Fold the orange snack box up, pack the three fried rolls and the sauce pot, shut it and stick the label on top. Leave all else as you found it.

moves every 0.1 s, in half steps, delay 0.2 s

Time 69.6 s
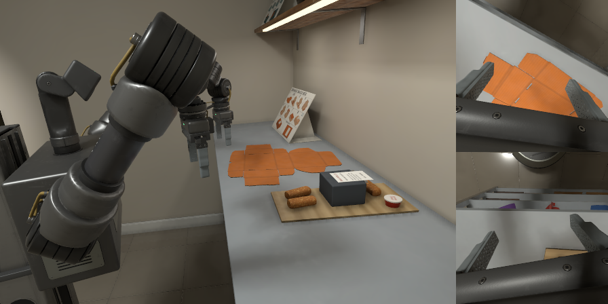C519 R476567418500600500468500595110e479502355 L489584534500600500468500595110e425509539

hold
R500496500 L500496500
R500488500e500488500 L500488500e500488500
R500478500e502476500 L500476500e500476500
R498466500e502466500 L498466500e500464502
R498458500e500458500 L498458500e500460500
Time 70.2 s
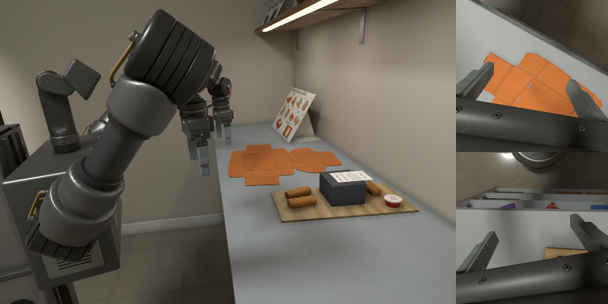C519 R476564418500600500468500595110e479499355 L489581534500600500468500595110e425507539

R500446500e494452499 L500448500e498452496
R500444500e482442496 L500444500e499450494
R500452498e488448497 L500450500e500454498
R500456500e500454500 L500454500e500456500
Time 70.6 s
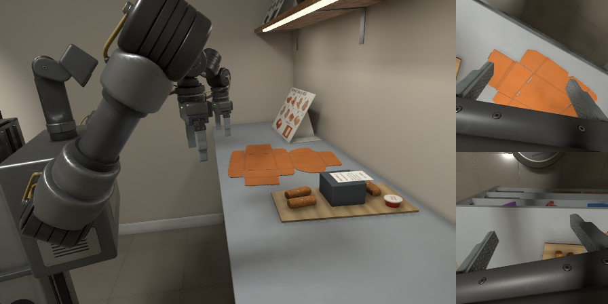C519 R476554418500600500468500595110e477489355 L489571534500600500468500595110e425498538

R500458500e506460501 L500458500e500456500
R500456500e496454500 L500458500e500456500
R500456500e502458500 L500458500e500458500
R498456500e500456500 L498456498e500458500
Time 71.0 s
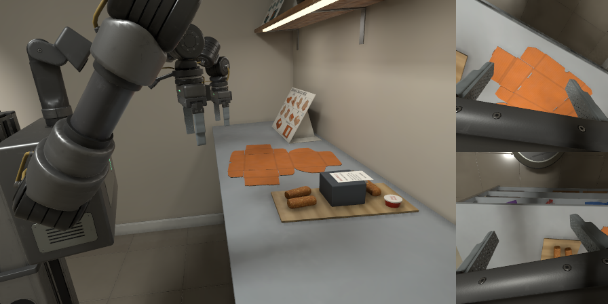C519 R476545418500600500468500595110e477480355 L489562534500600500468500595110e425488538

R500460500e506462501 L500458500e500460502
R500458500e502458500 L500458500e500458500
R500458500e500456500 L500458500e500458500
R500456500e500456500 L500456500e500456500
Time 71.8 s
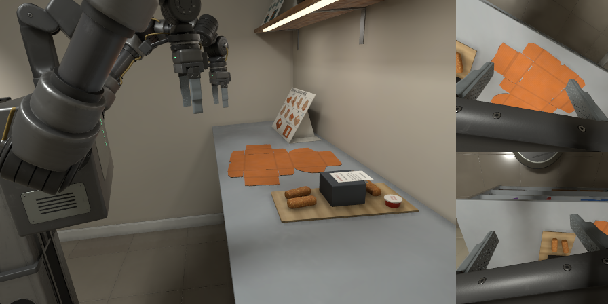C519 R476526418500600500468500595110e477462355 L489544534500600500468500595110e425470538

R500458500e506460501 L500456500e500456502
R500464498e508462501 L500464500e500460504
R498474498e510472501 L498476500e501470506
R500488500e504484500 L500488500e500484504
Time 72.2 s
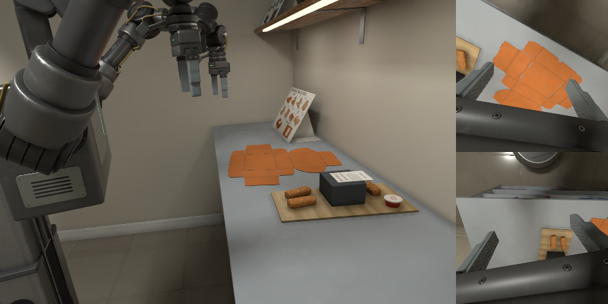C519 R476518418500600500468500595110e478454355 L489535534500600500468500595110e425461539

hold
hold
hold
hold
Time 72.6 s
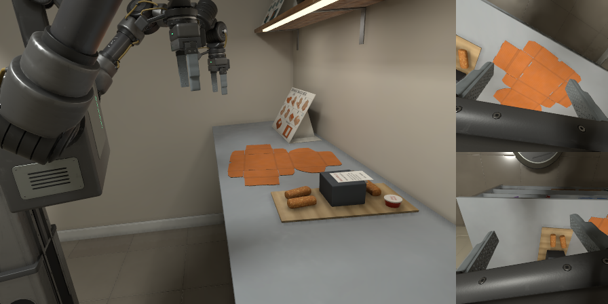C519 R476517418500600500468500595110e479452355 L489534534500600500468500595110e425460539

hold
B500500503
B500500511
B500500522
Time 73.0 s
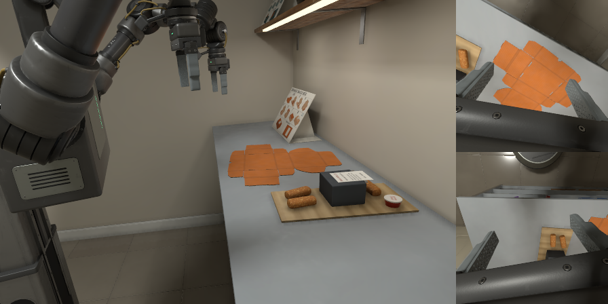C519 R476517418500600500468500595110e479452356 L489534534500600500468500595110e425460539

L498500504 B500500532
R498498504 L496500504 B500500542
L496500504 B500500550
Re494494499 B500500558
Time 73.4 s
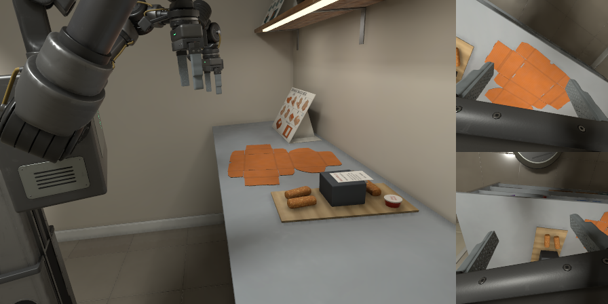C519 R476517427500600500460500591110e484452365 L478534543500600500460500591110e415460543

B500500565
R498500502 L498498500 B500500571
B500500576
R498498502 L496500502 B500500580
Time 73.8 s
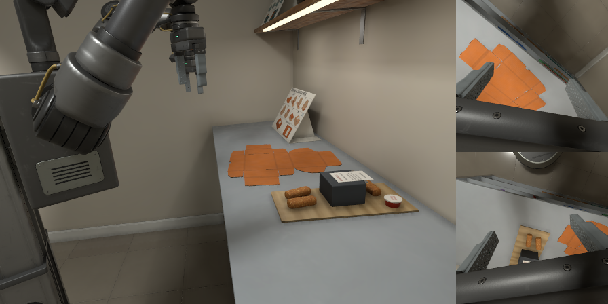C519 R473517445500600500443500582110e493451385 L454534560500600500443500582110e392459548

B500500581
B500500581
B500500581
B500500581
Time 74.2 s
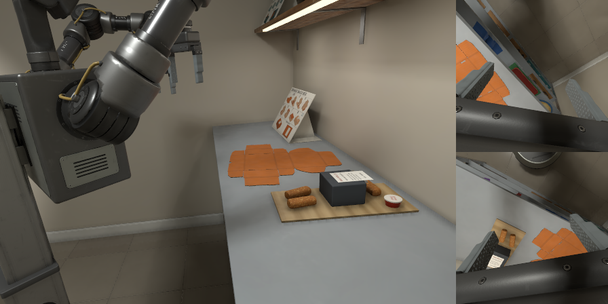C519 R466517464500600500427500569110e498451406 L423534573500600500427500569110e368459548

B500500577
B500500572
B500500568
L502498498 B500500561
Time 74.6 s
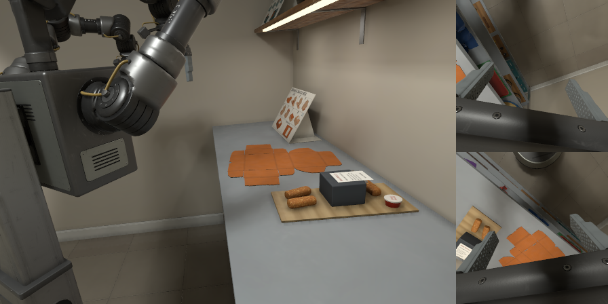C519 R453517486500600500412500548110e497451441 L383534579500600500412500548110e333459540

B500500554
B500500546
R502500498 B500500536
L502500500 B500500526
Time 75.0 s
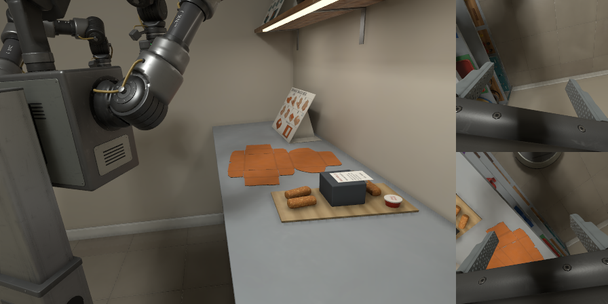C519 R441517496500600500405500533110e493451460 L358534577500600500405500533110e315459530

L504500500 B500500516
R504500498 B501500506
L504498498 B506500501
B516500499
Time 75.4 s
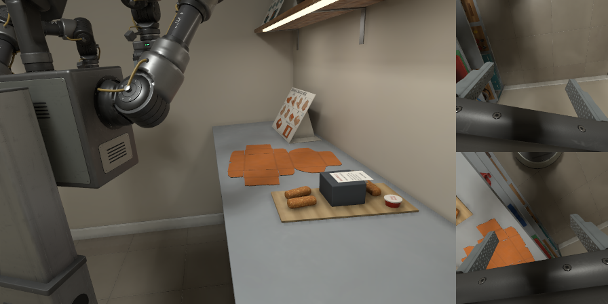C519 R437517500500600500404500527110e491451466 L349534576500600500404500527110e309460527

B527500500
B537500500
B546500500
B554500501
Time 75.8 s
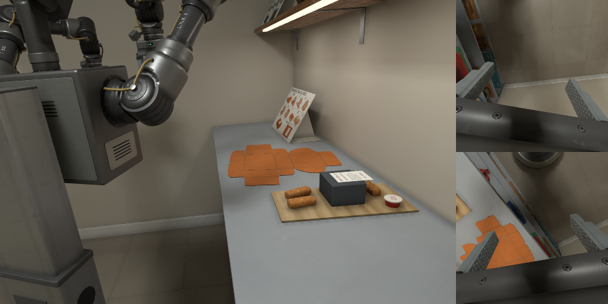C519 R440516508500600501404500527110e494451475 L352533585500600501404500527110e312459537

B561500501
B564500501
R500500500 B568500501
B568500501
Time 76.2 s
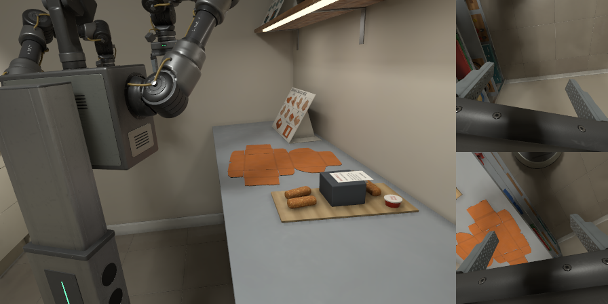C519 R447517533500600500404500527110e501451500 L359534609500600500404500527110e319459561

B568500501
L500500500 B566500501
B561500501
B555500501
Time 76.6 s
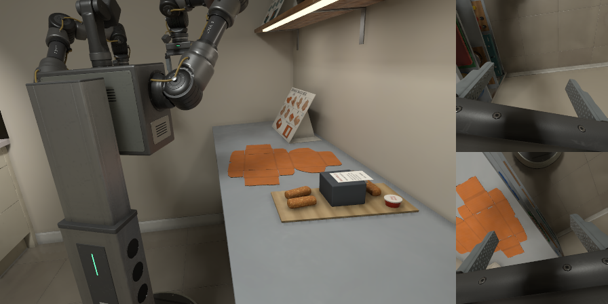C519 R455517562500600500404500527110e508451528 L367534638500600500404500527110e326459588

B549500501
B539500501
B530500501
B519500500
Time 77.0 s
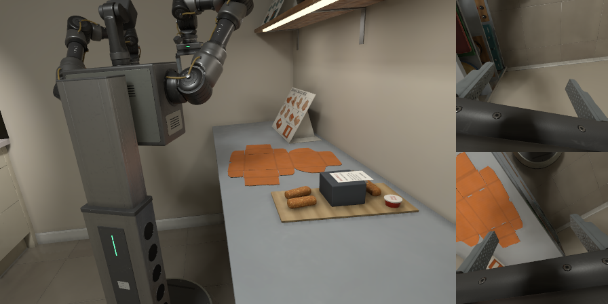C519 R460517583500600500404500527110e514451548 L372534658500600500404500527110e332459608

B509500500
B501500495
B499500486
B500500473
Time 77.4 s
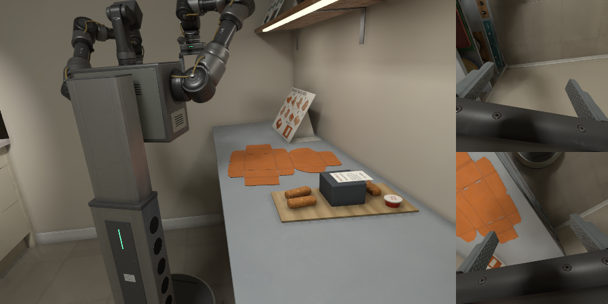C519 R462517587500600500404500527110e515451553 L374534663500600500404500527110e333459614

L506500501 B500500462
R508502505 B500500452
R506502501 B500500443
B500500435
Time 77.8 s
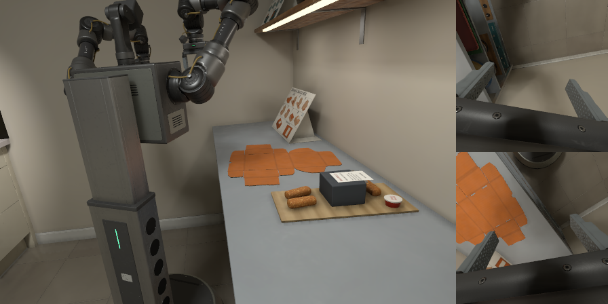C519 R469517581500600500407500537110e519451541 L389534665500600500407500537110e344460620

L500496496 B500500429
R500498496 B500500424
L502500500 B500500421
B500500419
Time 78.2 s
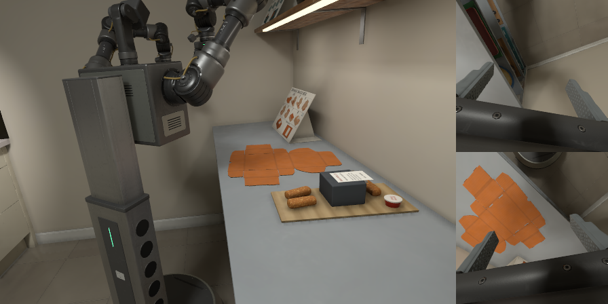C519 R482517565500600500416500555110e523451517 L422534664500600500416500555110e369459630

B500500420
B500500422
B500500424
L498498498 B500500431
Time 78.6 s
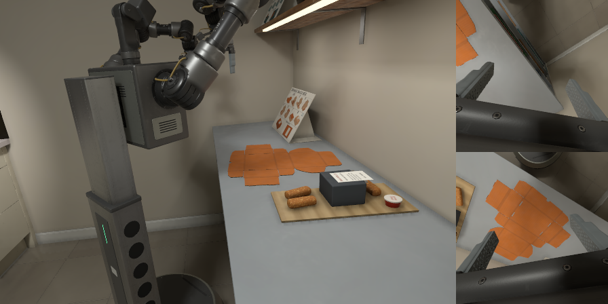C519 R494517545500600500432500573110e522451488 L459534656500600500432500573110e398460635

B500500436
R498500502 B500500444
L498500502 B500500453
L496500502 B500500463
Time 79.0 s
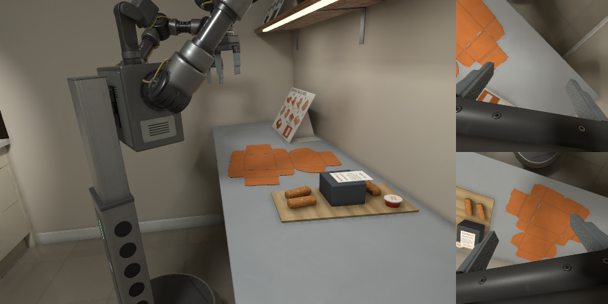C519 R499517527500600500447500585110e516451466 L485534643500600500447500585110e422460634

B500500474
B500500486
R498500504 L496500504
hold
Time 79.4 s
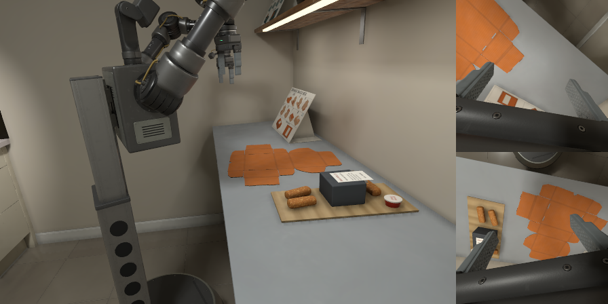C519 R500517519500600500454500589110e512451457 L496534635500600500454500589110e432459632

hold
hold
hold
R514504499500542500460e479482488 L537508489508538503460
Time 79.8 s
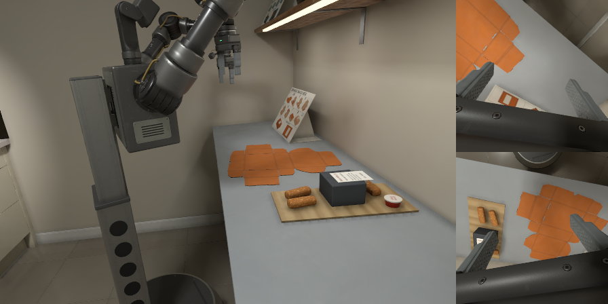C519 R500517520500600500454500589110e512451458 L495534636500600500454500589110e432459632

R528506502500584500460e458466480 L574518484516574505460
R538508501500604500460e459468484 L596534478522594506460
R540512497502604502500e488492495 L598548476522594502460e579532449
R538518501502604500460e504504498 L598564478520594498460e568552478
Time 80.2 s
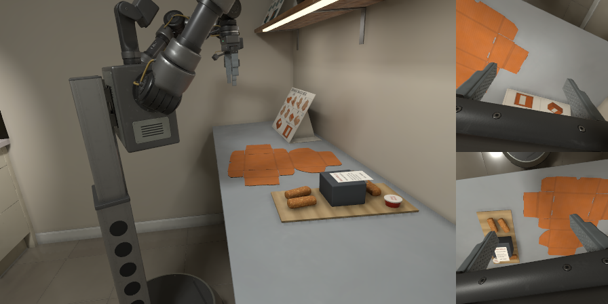C519 R504518520500600500499500600094e506446455 L507537634499600509494491599087e444460621

R536522507500604500460e508508501 L594578482519590494460e558564501
R533526509500606500460e518512506 L588590483517584491472e551574514
R534528507500606500500e528522504 L584598481515580489500e544582524
R536534503502604500500e530524505 L580602481513574489500e538586529
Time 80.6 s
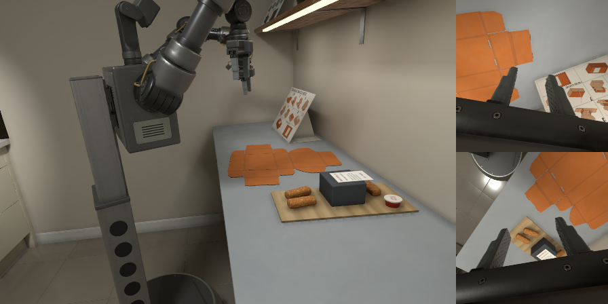C519 R512522521499600500568500573054e508448456 L526553629511597519554478581031e457473619

R538540501502606500500e520516504 L578606479511572487500e532586527
R538544501500604500500e522518506 L572606480509566487500
R534548503500606500500e529528509 L566610482507562487500
R534552503500606498500 L564612481505560486500e521590516
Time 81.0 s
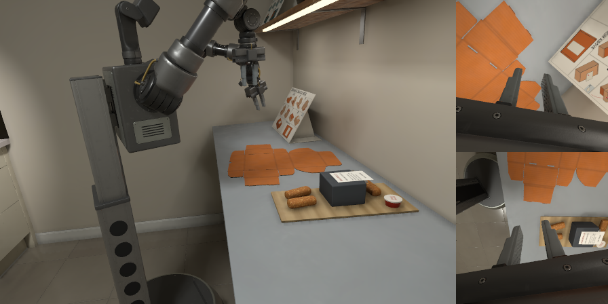C519 R520530521499600501600500508030e513452457 L542574625528595517584468543031e464489623

R536556503500604498500 L560612481503556486500e521602516
R538562503502606500500 L558616481501554486500e517608512
R536568503502606500500 L554610483501550486500e516606501
R536570501500604498500 L533568491501530490500
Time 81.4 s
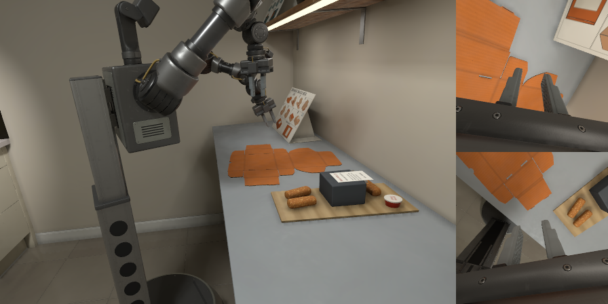C519 R527542522501600501578500437030e521460459 L555597621540591506591459506031e469509625

R534574501500606498500 L512528495
R534578501500606498500 L500500500500502498500
R534582501500604498500
R534590501500604500500e534562521
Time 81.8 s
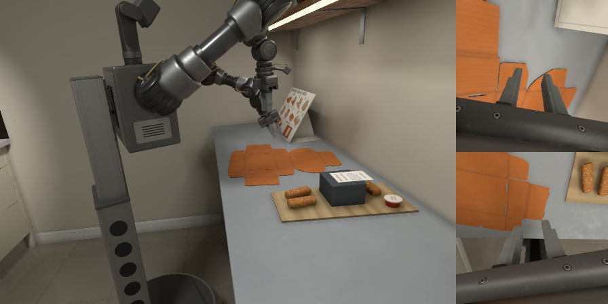C519 R534557523502600500514500401030e529472462 L559606619544590500589456493031e471518624

R536594503500604500500e532564521
R536596503500604498500e532572521
R536602503500606498500e532582519
R534606501500604498500e529586519
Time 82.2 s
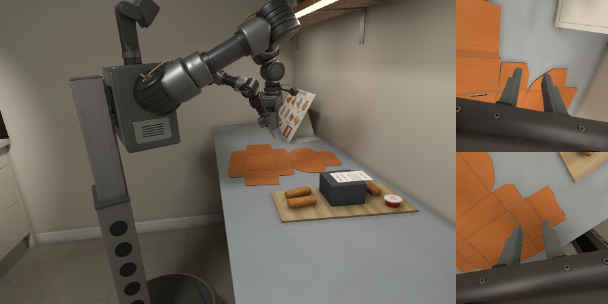C519 R542577523502600498442500418030e536486467 L559606620544590500589456493031e471518624

R534612501500606500500e524590520
R534616503500606500500e520594522
R532610503500598500500
R520572502500564498500
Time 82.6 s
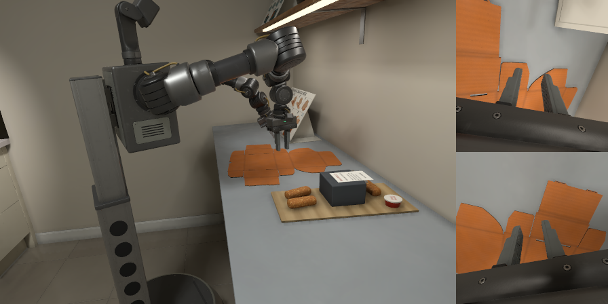C519 R548597523500600497405499470030e541499470 L559606620544590500589456493031e471518624

R508524501500524498500
hold
hold
hold
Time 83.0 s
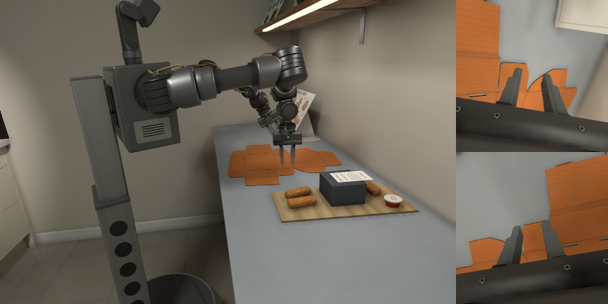C519 R552609524500600497400500508030e543512472 L559606620544590500589456493031e471518624

hold
hold
L502500498
hold
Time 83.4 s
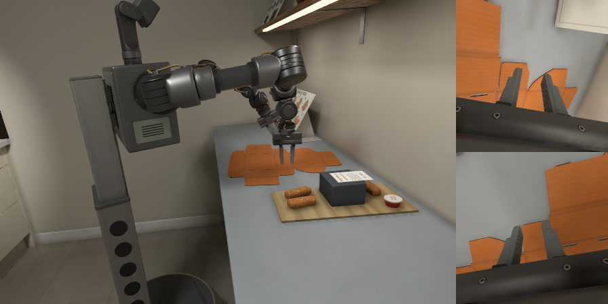C519 R552609524500600497400500508030e543512472 L559606620544590500589456493031e471518624

hold
hold
R500524502 L498524504
R497548506 L497548508
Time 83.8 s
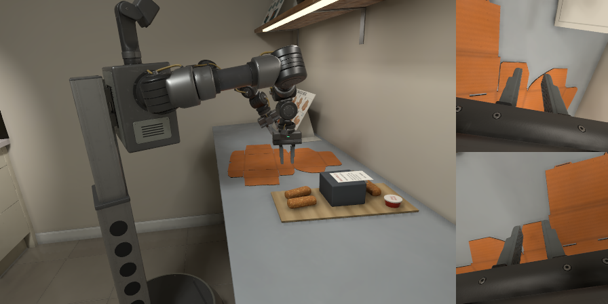C519 R552609524500600497400500507030e543512472 L559606619544590500589456493031e471518624

R497562506 L497562508
R499558506 L499558506
R500546502 L498546504
R498532500 L496532502500498500500e500532498
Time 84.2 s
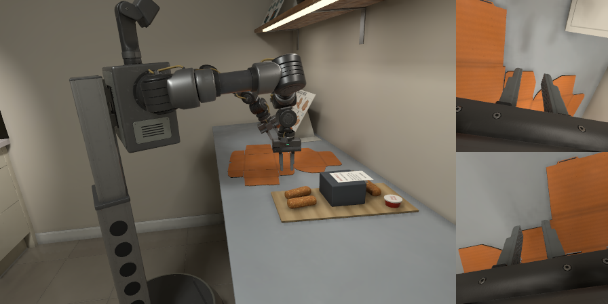C519 R552620525500600496400500507030e543520475 L559617621544590500590456493031e471526623

R496516500500496500500 L486516501501496506500e502518496
R494506499500492500500 L472508502501492514500
R498500502500486500500 L454504502502488524500
R502500500500482500500 L440508501501482530500
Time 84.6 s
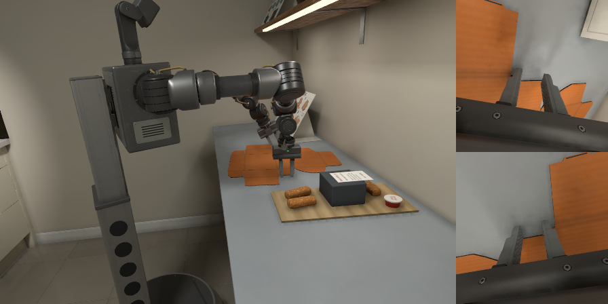C519 R551624525500600497400500505030e543523476 L556621621540592501591460496030e472530622

R504500502500478500500 L426510498499476538500
R504500504500474500500e497486512 L416510497496472544500
R503500508500470500500 L408508494494472542500
R503500510500470500500 L408508492495472534500
